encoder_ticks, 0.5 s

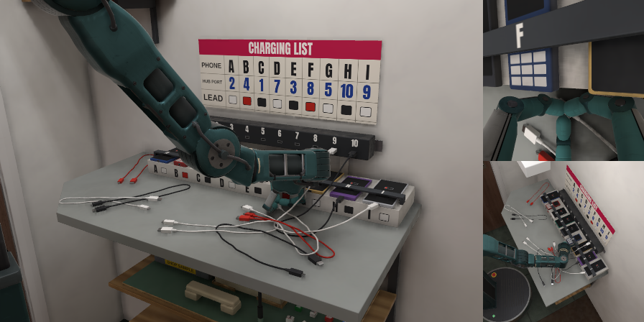R joints 4 29 49 73 -75 82, 573 137 9, 15 49 -86, -22 -83 -51, 5, tips 0 -5 139, 8 5 135, -16 9 137. Torso joints 756. Base. Camera -127 -645 491, 57 76 -33, 79 -61 -3
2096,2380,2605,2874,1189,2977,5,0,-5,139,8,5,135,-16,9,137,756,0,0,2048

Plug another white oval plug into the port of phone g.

2094,2367,2636,2867,1182,3001,13,0,-15,137,15,9,136,-15,9,136,756,0,0,2048
